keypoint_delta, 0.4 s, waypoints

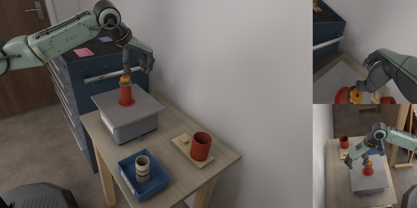R -68 343 724, 0 100 0, 74 0 67, 58, tips 26 22 148, 31 99 150, 8 99 150, -14 49 80. Camera 593, 2 57 82, 100 -3 0

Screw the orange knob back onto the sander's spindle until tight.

R475501474509500487494499515t488493500i500500500r500500500
